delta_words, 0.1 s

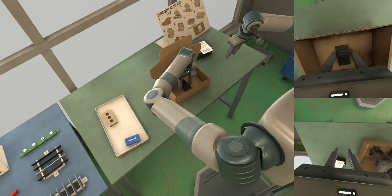R 380 838 865, -13 97 22, -86 0 -52, 40. L 117 1002 790, 0 100 0, -86 0 -51, 62. Base. Camera 1869, -10 81 58, 99 13 0

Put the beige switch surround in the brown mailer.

R right 0 L right 1 up 9 tipaway 0 open 6 B500500500
